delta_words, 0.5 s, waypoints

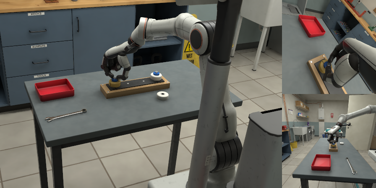R -72 723 1427, 1 100 -2, -85 1 53, 3, tips 24 48 155, 26 84 156, 9 61 97, -14 58 86, -31 57 77. Camera 791, 3 49 87, 100 -6 0

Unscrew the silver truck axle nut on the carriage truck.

R up 2 near 2 tipaway 1 cw 27 close 1t500500500i499501501m500500508r500500506l501499508
